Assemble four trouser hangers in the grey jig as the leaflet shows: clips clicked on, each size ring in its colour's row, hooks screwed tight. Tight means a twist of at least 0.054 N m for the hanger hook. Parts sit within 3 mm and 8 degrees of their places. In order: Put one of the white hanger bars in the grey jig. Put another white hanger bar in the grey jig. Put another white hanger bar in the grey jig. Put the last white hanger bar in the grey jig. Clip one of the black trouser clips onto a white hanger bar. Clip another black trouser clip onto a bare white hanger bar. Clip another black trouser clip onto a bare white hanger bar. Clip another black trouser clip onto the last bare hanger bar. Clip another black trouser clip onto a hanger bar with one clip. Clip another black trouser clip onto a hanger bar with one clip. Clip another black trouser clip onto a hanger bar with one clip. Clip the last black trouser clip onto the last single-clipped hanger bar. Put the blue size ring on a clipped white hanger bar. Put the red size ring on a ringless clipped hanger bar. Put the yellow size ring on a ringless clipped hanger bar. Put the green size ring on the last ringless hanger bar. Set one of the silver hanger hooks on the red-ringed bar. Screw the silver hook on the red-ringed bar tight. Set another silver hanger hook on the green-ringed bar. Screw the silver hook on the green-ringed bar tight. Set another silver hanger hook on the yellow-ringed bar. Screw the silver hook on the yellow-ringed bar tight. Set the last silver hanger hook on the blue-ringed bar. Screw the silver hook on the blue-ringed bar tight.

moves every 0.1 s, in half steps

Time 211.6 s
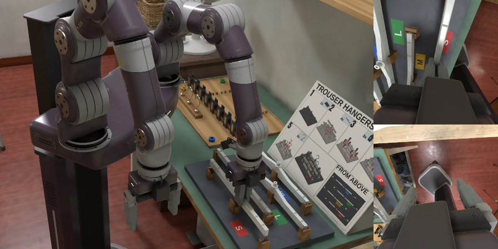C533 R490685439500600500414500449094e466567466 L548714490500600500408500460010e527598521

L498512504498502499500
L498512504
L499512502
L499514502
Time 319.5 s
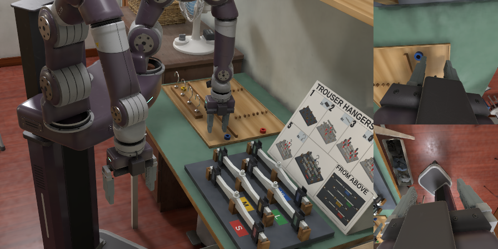C533 R476685459500600500414500449094e452567486 L539722592499600500401499487042e527596592

L517492506499536497500e500498504
L515494507499536497500e502496505
L515494507500536500500e503500503
L516494507500536500500e503500503
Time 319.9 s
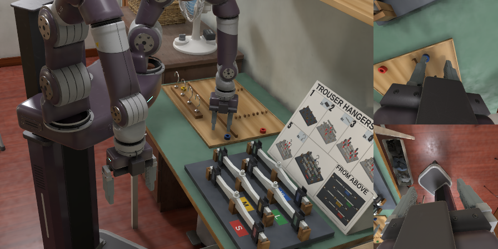C533 R476685459500600500414500449094e452567486 L543721593500600500401500514042e527595593

L516494507500538500500e503500503
L515494507500538500500e501500503
L515494507500536500500e501500503
L515494507500536500500e504500502
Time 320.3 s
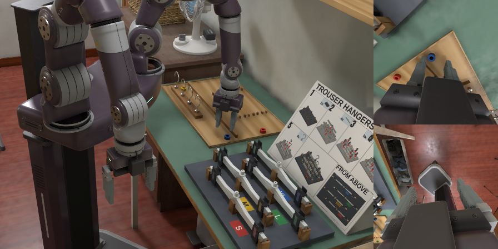C533 R476685459500600500414500449094e452567486 L546720594500600500409500541042e527595594

L515498507500536500500e505502504
L515504505501532498500e505508502
L509512504501522498500
L504516502500512500500
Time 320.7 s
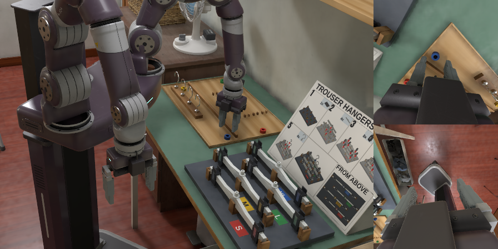C533 R476685459500600500414500449094e451568487 L549722595500600500419500559042e529597595

L500512500500506500500
hold
hold
L499498502
L499500502
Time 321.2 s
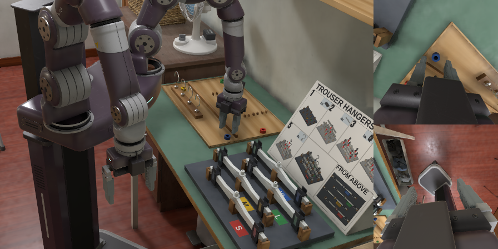C533 R476685459500600500414500449094e451568487 L549723595500600500420500560042e530599595

L499512502
L500524500498498499500
L500528500
L497526501
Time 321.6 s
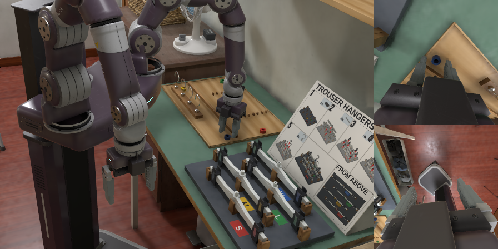C533 R476685459500600500414500449094e451568487 L550727595500600499420500559042e532602595

L497520501
L497516501
L498508499
L498504499
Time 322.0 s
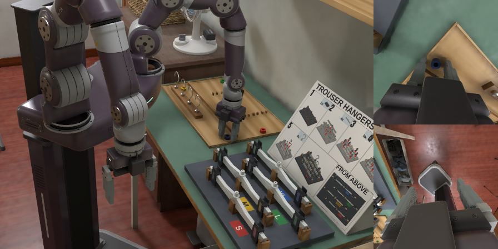C533 R476685459500600500414500449094e451568487 L550731595500600499420500559042e533606595

hold
hold
L499498502500500500460
L497498501500500500460
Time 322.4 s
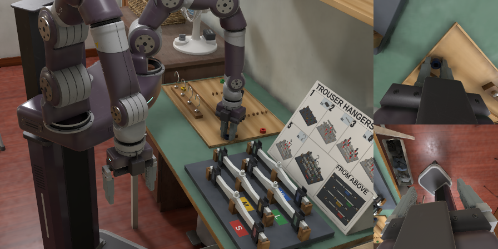C533 R476685459500600500414500449094e451568487 L550732595500600499420500559021e534606595

L498498499500500500476
hold
hold
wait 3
L497498503
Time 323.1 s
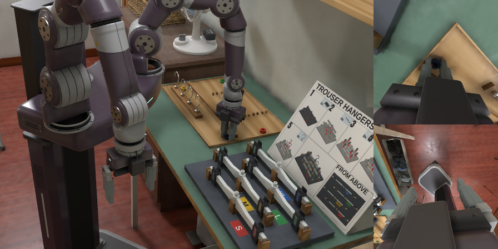C533 R476685459500600500414500449094e451568487 L550732595500600499420500559021e534606595

hold
hold
hold
L499474497
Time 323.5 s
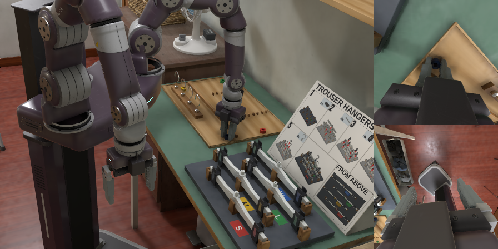C533 R476685459500600500414500449094e451568487 L549731595500600499420500559021e533606595

L500450489500496500500
L502434461500484500500
L507432431500472500500
L512444411499464502500
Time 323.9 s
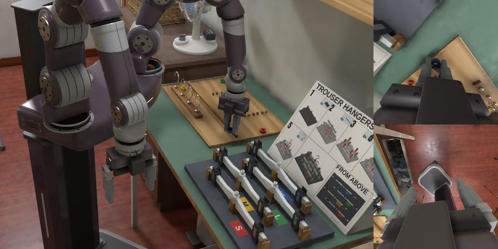C533 R476685459500600500414500449094e452568487 L551718585501600500412501547021e528596589

L512460405499462502500
L517472404497460501500
L524478408497460501500
L531478411497460501500
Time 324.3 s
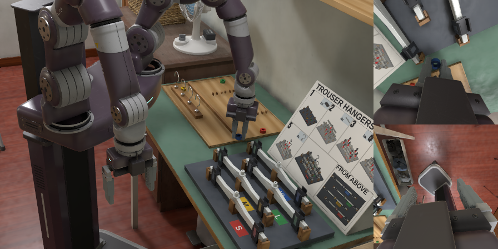C533 R476685459500600500414500449094e451568487 L555712565500600500402500520021e526592577

L536478415498460499500
L545478419498460499500
L554478425498460499500
L563478430498460499500
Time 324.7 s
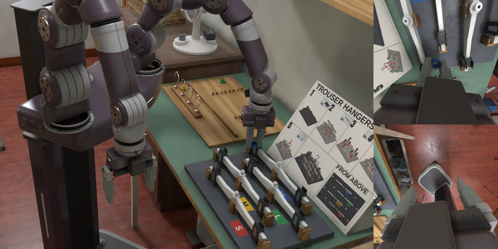C533 R476685459500600500414500449094e451568487 L566708548500600500400500491021e527594568

L567480434498462499500
L568482436498462499500
L563488443498464499500
L545502459498474499500
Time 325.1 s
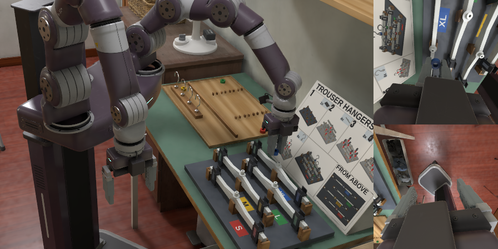C533 R476685459500600500414500449094e451568487 L579705535499600500406499465021e533601562

L527512475498484499500
L511510490
hold
hold
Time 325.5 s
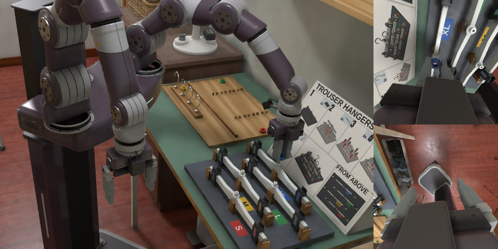C533 R476685459500600500414500449094e451568487 L582707533500600499408499461021e535606560

hold
L499508502
L499516502
L499516502
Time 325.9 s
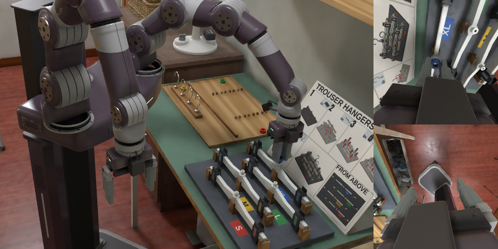C533 R476685459500600500414500449094e451568487 L582709533499600499408499461021e536607560

L499512502
L497512501
L497512501
L497510501
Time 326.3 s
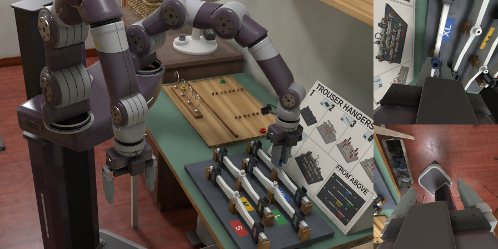C533 R476685459500600500414500449094e451568487 L582712533499600499408499461021e536609559

L499510502
L499508502
L499504502
hold
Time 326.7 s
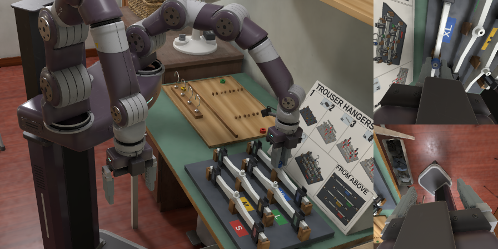C533 R476685459500600500414500449094e451568487 L582714533500600499408499461021e537610559

L498500499
hold
hold
L499500502500500500521
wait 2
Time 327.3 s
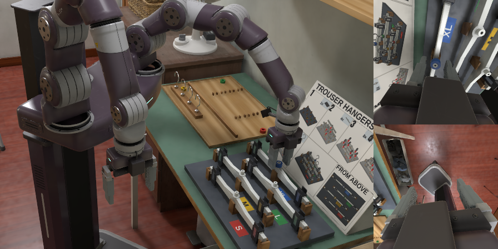C533 R476685459500600500414500449094e451568487 L582714533499600500408499461042e537611559

hold
L497494501
L497476503
L495458511
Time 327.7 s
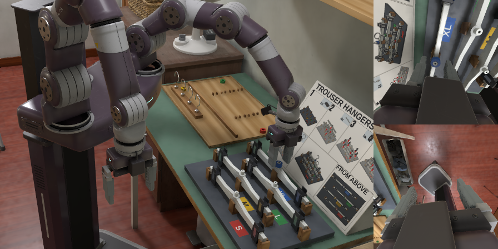C533 R476685459500600500414500449094e451568487 L582712533500600499408499461042e536609559

L484454545
L474462581
L468478600
L467492608
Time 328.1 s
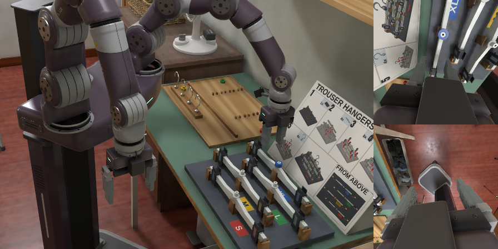C533 R476685459500600500414500449094e451568487 L577705550500600499408500461042e533598568

L472502610
L480506612
L491506612
L501506615
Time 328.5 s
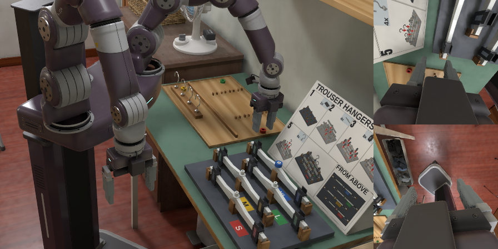C533 R476685459500600500414500449094e451568487 L574706574500600499408499461042e532594581

L514506614
L524508612
L530516608
L531530602
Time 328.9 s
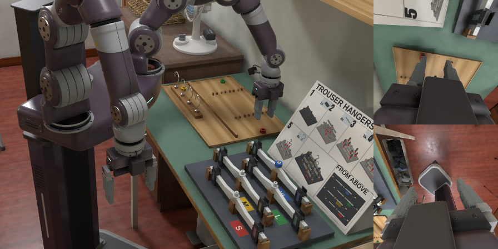C533 R476685459500600500414500449094e451568487 L580709596500600498408499461042e535596594

L527552585
L521568565
L511560538
L504542515
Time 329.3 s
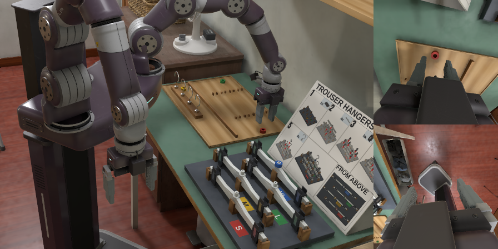C533 R476685459500600500414500449094e451568487 L584721608499600499408499461042e541608603

L499522502
hold
hold
hold
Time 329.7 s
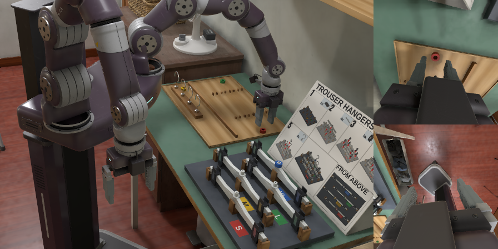C533 R476685459500600500414500449094e451568487 L584723608500600499408499461042e542610603

L499510502
L499524502
L497530501
L498526499
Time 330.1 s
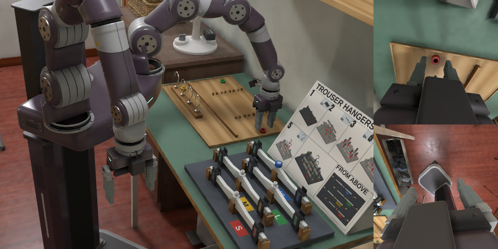C533 R476685459500600500414500449094e451568487 L584729608499600499408499461042e543614603

L498520499
L498514499501500498500
L497508501
L498502499
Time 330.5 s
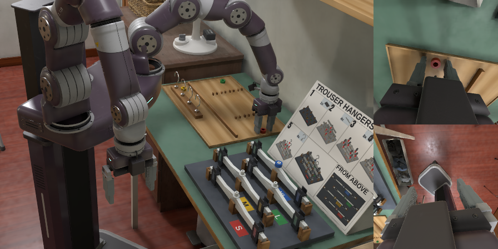C533 R476685459500600500414500449094e451568487 L584732608500600500408500461042e544617603

L498500499
L498498499500500500460
L497498501500500500460
L497498501500500500466
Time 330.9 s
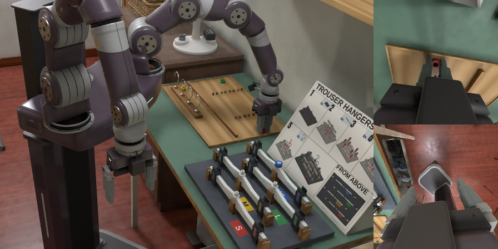C533 R476685459500600500414500449094e451568487 L584732608500600500408500461020e544617603

hold
L498498499
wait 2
L498476499
L495452496
L485428480
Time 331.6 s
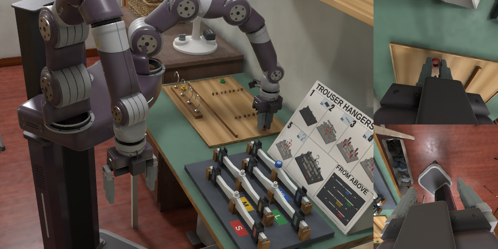C533 R476685459500600500414500449094e451568487 L584727608500600500408500460020e543613603

L475416462
L463424441
L453442424
L449460413
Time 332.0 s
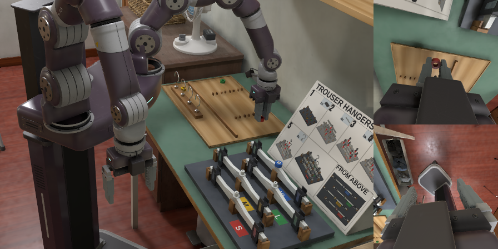C533 R476685459500600500414500449094e451568487 L578713598501600500408501460020e535598595

L446474410
L445484407
L444490406
L447492404
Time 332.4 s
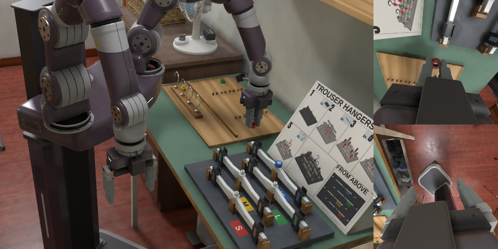C533 R476685459500600500414500449094e451568487 L566708577500600501408501460020e529591584

L451494401
L455494401
L459492400
L463492398
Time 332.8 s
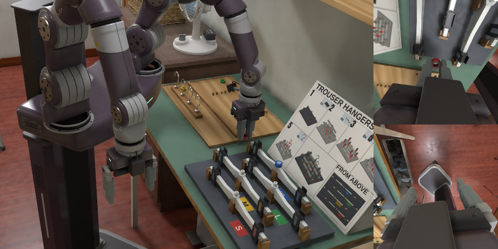C533 R476685459500600500414500449094e451568487 L556707556500600501408501461020e523590571

L466492395
L471494395
L477494395
L482494393
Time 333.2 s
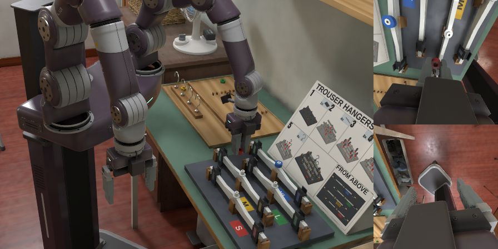C533 R476685459500600500414500449094e451568487 L550705534500600501408500461020e519591559

L482492393
L484492394
L486494395
L487498398
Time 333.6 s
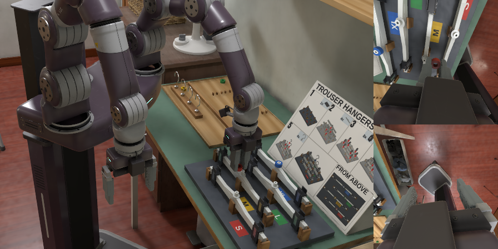C533 R476685459500600500414500449094e451568487 L547704512500600501408500461020e516596547

L487504407
L490512434
L495516463
L498512486
